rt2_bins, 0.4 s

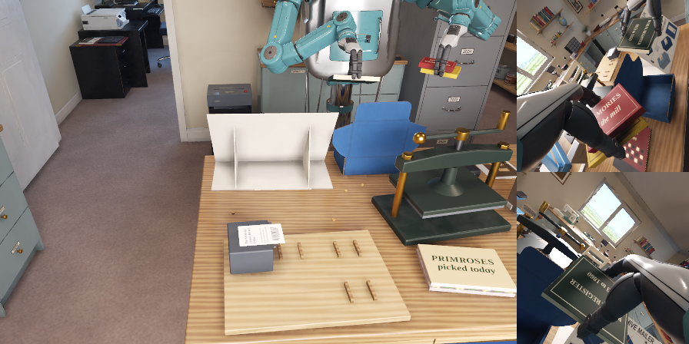R 445 -89 341, 40 -3 -91, 91 -8 41, 96, tips 15 -12 123, 21 106 124, 4 105 125. L 422 218 360, 0 0 -100, -82 57 0, 83, tips 14 4 125, 21 -94 126, 4 -95 127. Base. Camera 1692 -473 755, -85 4 -53, 5 100 -1

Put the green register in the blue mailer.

0 116 157 67 129 142 128 22 129 129 128 128 128 128 128 128 128 128 128 128 128 128 128 74 128 128 128 128 128 128 128 128 128 128 128 128
